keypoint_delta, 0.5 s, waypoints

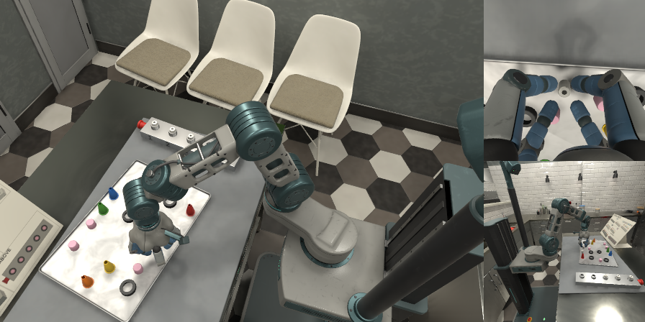R -185 936 399, 0 100 0, -93 0 -38, 33, tips 0 -26 158, 26 0 158, 0 26 157, -26 0 157. Base. Camera 993, 4 79 61, 100 -5 0

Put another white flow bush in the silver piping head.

R500513499481499494517499509t500510500i490500500m500490500r508500500 B500500500
